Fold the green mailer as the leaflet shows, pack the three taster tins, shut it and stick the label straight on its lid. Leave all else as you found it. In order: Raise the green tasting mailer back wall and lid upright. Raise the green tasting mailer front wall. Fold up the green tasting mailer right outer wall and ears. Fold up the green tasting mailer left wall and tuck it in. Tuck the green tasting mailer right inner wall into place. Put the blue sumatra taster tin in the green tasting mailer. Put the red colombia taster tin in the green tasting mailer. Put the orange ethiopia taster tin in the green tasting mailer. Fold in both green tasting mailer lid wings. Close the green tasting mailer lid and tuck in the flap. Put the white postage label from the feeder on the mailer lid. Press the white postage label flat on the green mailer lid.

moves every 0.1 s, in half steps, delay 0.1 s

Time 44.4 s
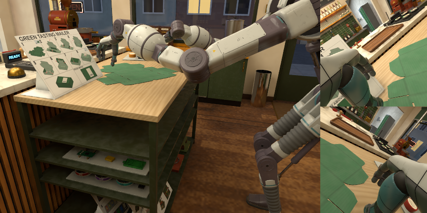C523 R491579655481597515426476562062t521517653i530599654m506600654e621568676 L422571587480597515578525442062t521483653i530401654m506401655e536555487

L446528594505506507500
L449526588505506507500
L450526582504506506500
L465518556504502506500
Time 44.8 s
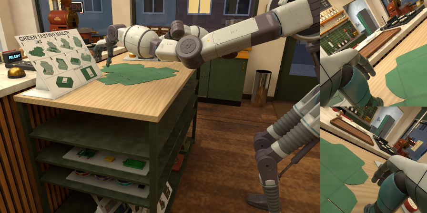C523 R491579655481597515426476562062t521517653i530599654m506600654e621568676 L412576607479596519574529439062t521483653i530401654m506401655e533546510

L483510525502500505500
hold
hold
hold
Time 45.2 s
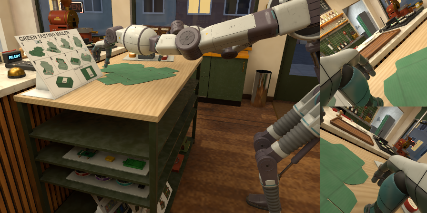C523 R491579655481597515426476562062t521517653i530599654m506600654e621568676 L408578612477595520573531438062t521483653i530401654m506401655e533539521

hold
hold
R501500503 L499502502
R501500503
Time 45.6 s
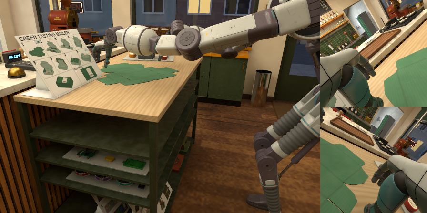C523 R491579656481597515426476562062t521517653i530599654m506600654e621568676 L408578612476595520573531439062t521483653i530401654m506401655e533539521

hold
hold
R499532497 L499530497
R499558493 L501558494
R499560493 L501560494
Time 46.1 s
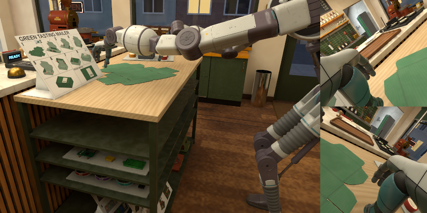C523 R491580656481597515426476562062t521517653i530599654m506600654e622568676 L408579612476595520573531439062t521483653i530401654m506401655e533539521

R499532497 L500532496
R502516496 L501514498
R504516496 L504516497
R504512497 L503516499
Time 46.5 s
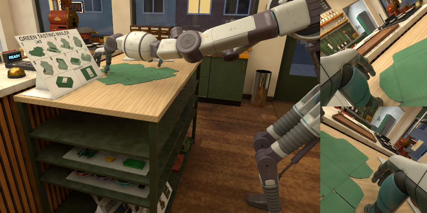C523 R491589655481597515426476562062t521517653i530599654m506600654e624572674 L408588611476595520573531439061t522482653i530401654m506401655e535542522

L500516500
Lt500504500
Lt501505501
hold
R502504496 L507512499t501506501
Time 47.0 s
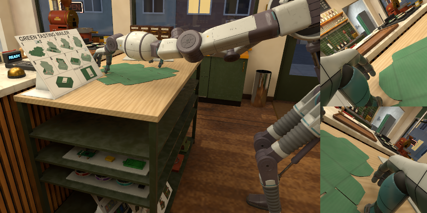C523 R491590654481597515426476562061t521517653i530599654m506600654e625572674 L409588611477595520573531439059t521480653i530401654m506401655e535542522

R509504487 L520506496t501507501e502536461
R513502484 L530504488500498500500
R513502488503496499500t500496501e509496509 L532504476500496500500t501508500
R511500496503492499500 L533506465501492498500t501507500
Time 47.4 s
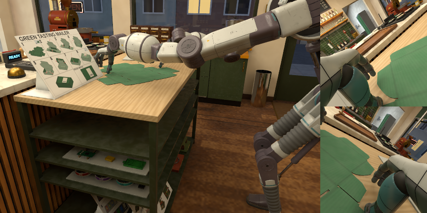C523 R493590652481597515425476562060t521519653i530599654m506600654e625573674 L413588609476595519573530439061t522482654i530401654m506401655e535547516

R512502499500490500500t500495501 L539506455501490498500t500507500
R513504497500488500500t499496500 L545506447499488497500
R513504496500486500500 L548506441499488497500
R514504494500486500500 L549508442499486497500
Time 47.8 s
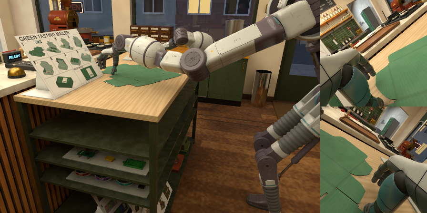C523 R495590651480597514421476556061t522518654i530599654m506600654e628572677 L421588600476595517578530445063t522485653i530401654m506401655e538558502

R514504494500486500500t499496500 L549508442499486497500
R512504490500486500500 L551508443499488497500t499503500
R510504489500488500500 L552508441497488496500
R509504487500488500500 L552508441497488496500t499503500e527534437
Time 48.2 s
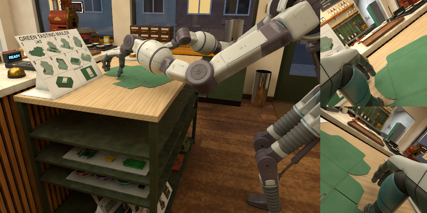C523 R498590650479597512416476548062t521517653i530599654m506600654e633571680 L431588589475596515583529452063t522484653i530401654m506401655e543568489

R510504485500486500500 L554506442497486496500t499503500e529530438
R511504483500486500500 L555506440497486496500
R512504481500486500500 L557506439499488497500
R511504479500486500500 L557506439499488497500t499502500
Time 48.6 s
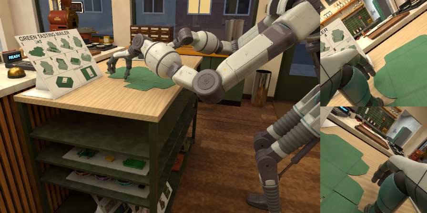C523 R500590647478597510412476541062t521516653i530599654m506600654e636570682 L442588577475596512587527460063t522484653i530401654m506401655e549575477

R509504478500488500500 L559506440497486496500
R508504475500488500500 L559506440497486496500
R507504472500486500500 L560506439497488496500e533520443
R506504474500488500500 L554506447497490496500t499503500e529514447
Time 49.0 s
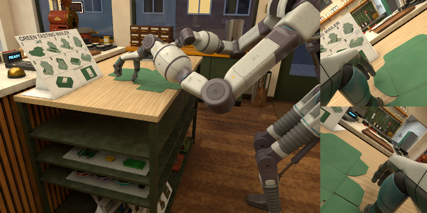C523 R502590642477597509409475533063t520516653i530599654m506600654e638569683 L454588565476597509591526468062t522483653i530401654m506401655e557581466

R505504480500492500500 L540506460497492496500
R502504487500494500500t502497499 L523506476499494497500
L510506489
Rt502498500
